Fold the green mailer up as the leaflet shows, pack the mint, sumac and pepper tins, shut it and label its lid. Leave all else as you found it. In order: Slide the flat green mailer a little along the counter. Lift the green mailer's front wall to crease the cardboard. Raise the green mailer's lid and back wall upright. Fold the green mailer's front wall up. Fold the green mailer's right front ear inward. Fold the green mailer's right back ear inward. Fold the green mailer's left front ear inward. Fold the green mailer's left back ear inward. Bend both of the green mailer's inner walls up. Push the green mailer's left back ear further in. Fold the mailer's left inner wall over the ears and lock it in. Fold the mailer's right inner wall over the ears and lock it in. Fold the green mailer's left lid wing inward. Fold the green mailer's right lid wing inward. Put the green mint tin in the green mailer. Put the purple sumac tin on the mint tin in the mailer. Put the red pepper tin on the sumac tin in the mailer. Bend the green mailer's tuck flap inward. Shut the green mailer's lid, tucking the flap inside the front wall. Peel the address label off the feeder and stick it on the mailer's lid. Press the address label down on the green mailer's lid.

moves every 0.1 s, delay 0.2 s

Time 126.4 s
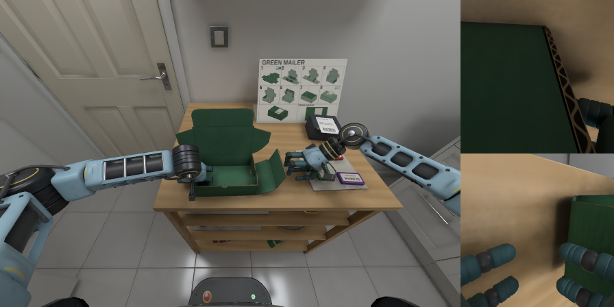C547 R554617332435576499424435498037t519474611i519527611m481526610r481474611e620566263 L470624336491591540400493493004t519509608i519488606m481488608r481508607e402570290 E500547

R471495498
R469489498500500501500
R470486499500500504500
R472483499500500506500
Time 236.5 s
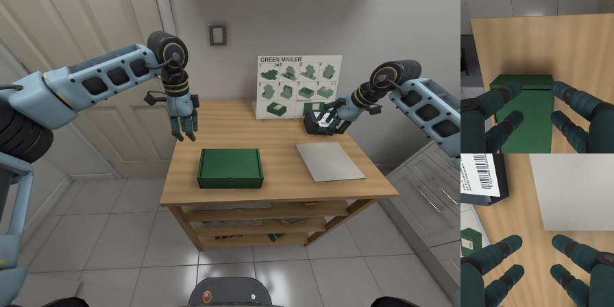C547 R592587367485591539486537408030t519477631i519523631m481523631r481477631e615556272 L469579347500600500502500600026t519521631i519478631m481477631r481523631e413537296 E500547

R541498529513506486500 Lt500499500i500501500m500502500r500498500
R536504526516506487500 Lt500501501
R525517518522505489500 Lt500503501
R514528509526503492500
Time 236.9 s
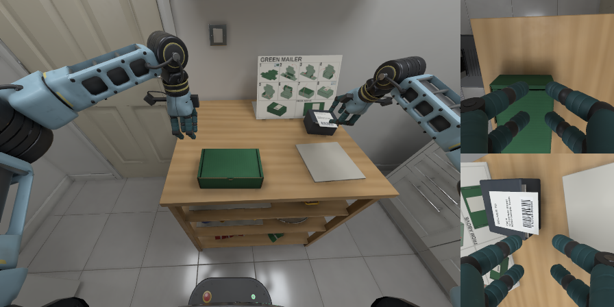C547 R607585377502586550487550414030t519477631i519523631m481523631r481477631e613555275 L469579347500600500502500600018t519517630i519483630m481483630r481517630e413537296 E500547

R504526502522500496500
hold
hold
R498501499502500500500
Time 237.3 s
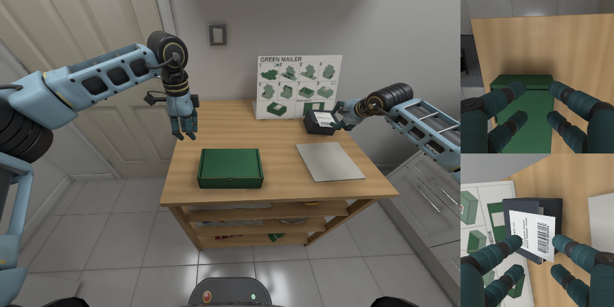C547 R612593382511572569489570429030t519477631i519523631m481523631r481477631e617559269 L469579347500600500502500600022t519519631i519481631m481482631r481519631e413537296 E500547

hold
hold
hold
hold
hold
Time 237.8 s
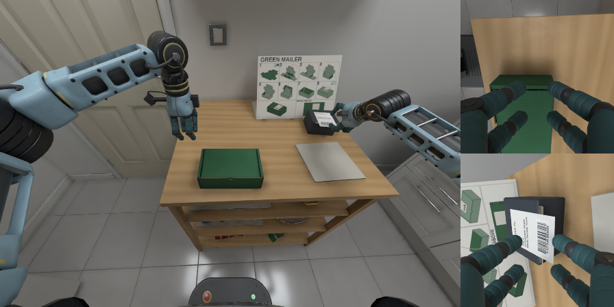C547 R612593382511569571489572431030t519477631i519523631m481523631r481477631e619560266 L469579347500600500502500600022t519519631i519481631m481481631r481519631e413537296 E500547

hold
R499498498
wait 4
R498505500502500499500
R497510501505500499500
R497515501507500499500e502503496
R497516501507500499500
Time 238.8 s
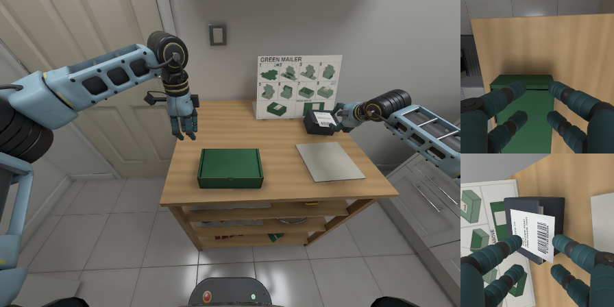C547 R612594381511569571489572432030t519477631i519523631m481523631r481477631e619560266 L469579347500600500502500600022t519519631i519481631m481481631r481519631e413537296 E500547

R497516501507500499500
R496516501507499499500
R497513503
R498509504
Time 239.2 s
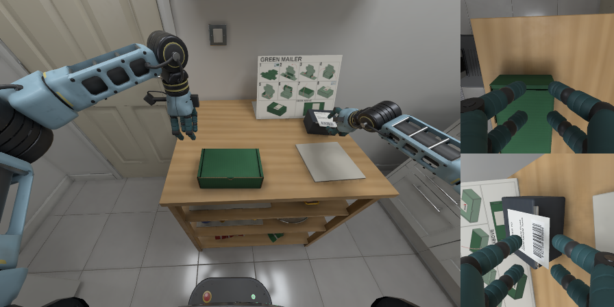C547 R612598382512564576490577437030t519477631i519523631m481523631r481477631e619561265 L469579347500600500502500600022t519519631i519481631m481481631r481519631e413537296 E500547

R499505506502500499500
R500503506
R500503507
R500502507501500500500
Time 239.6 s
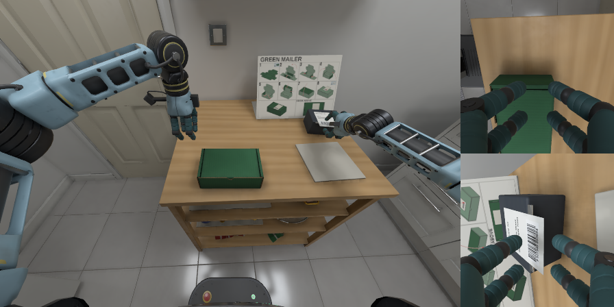C547 R611602384512560579491580441030t519477631i519523631m481523631r481477631e619563265 L469579347500600500502500600022t519519631i519481631m481481631r481519631e413537296 E500547

R500503507
R501502507501500500500
R500502504
R499500502
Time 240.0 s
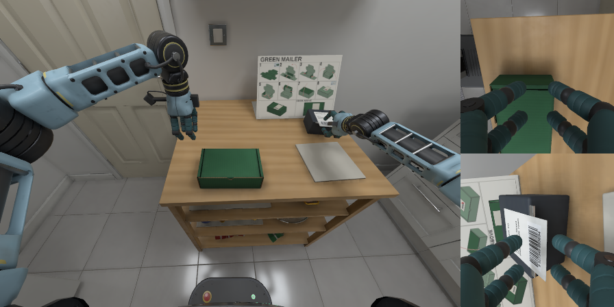C547 R612603387512559580492581441030t519477631i519523631m481523631r481477631e618564267 L469579347500600500502500600022t519519631i519481631m481481631r481519631e413537296 E500547

hold
hold
hold
Rt500505500i500495500m500495500r500505500
hold
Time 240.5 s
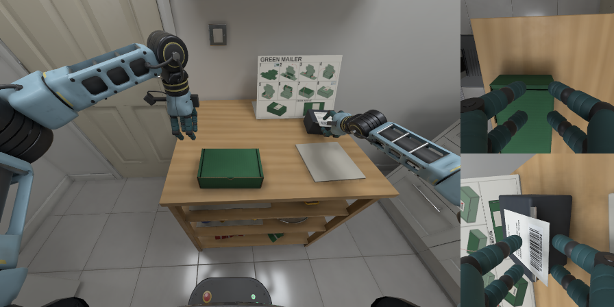C547 R612604388512559580492581442030t519477631i519523631m481523631r481477631e617565268 L469579347500600500502500600022t519519631i519481631m481481631r481519631e413537296 E500547

Ri500495500m500495500r500505500
Rt500505500i500495500m500495500r500505500
Ri500495500m500495500r500505500
Rt500505500i500495500m500495500r500505500
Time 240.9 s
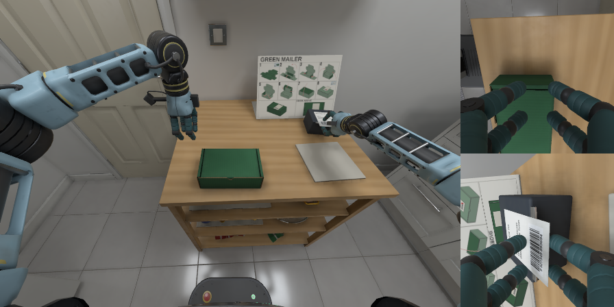C547 R612604388512559580492581442020t519482631i519518631m481518631r481482631e617565268 L469579347500600500502500600022t519519631i519481631m481481631r481519631e413537296 E500547

Rt500505500i500495500m500495500r500505500
Rt500505500i500495500m500495500r500505500
Rt500505500i500495500m500495500r500505500
Rt500505500i500495500m500495500r500505500
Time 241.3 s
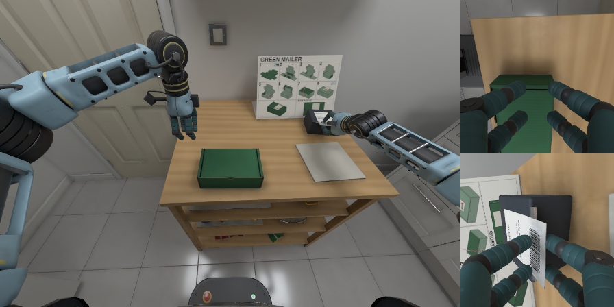C547 R612604388512559580492581442008t519488631i519513631m481512631r481487631e617565268 L469579347500600500502500600022t519519631i519481631m481481631r481519631e413537296 E500547

Rt500505500i500495500m500495500r500505500
Rt500504500i500495500m500495500r500505500
Rt500502499i500496498m500496498r500505498
Rt500506497i500490495m500490495r500510495
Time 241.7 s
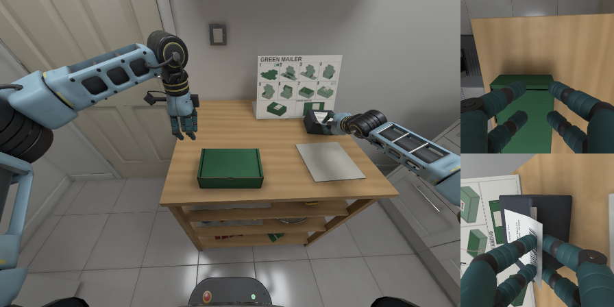C547 R612604388512559580492581442000t519493631i519508631m481508631r481492632e617565268 L469579347500600500502500600022t519519631i519481631m481481631r481519631e413537296 E500547

Rt500510494i500485491m500485491r500516491
Rm500485492
Ri500486493
hold
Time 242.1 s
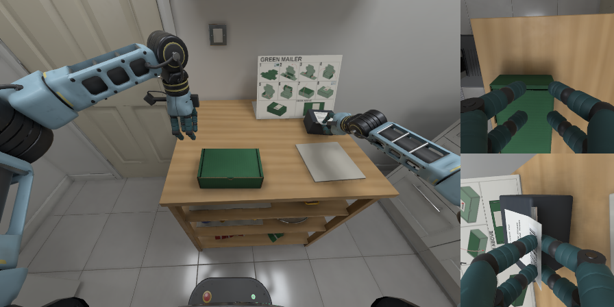C547 R612604388512559580492581442000t519494630i519506630m481506630r481494631e617565268 L469579347500600500502500600022t519519631i519481631m481481631r481519631e413537296 E500547

hold
hold
hold
hold
R499498496
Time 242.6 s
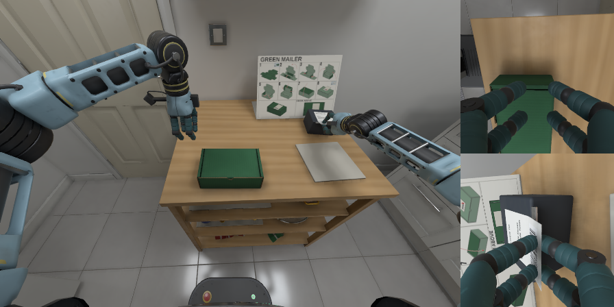C547 R612604388512559580492581442000t519494630i519506630m481506630r481494631e617565268 L469579347500600500502500600022t519519631i519481631m481481631r481519631e413537296 E500547

R498496493
R498492490
R498488488
R498485489
R499486492
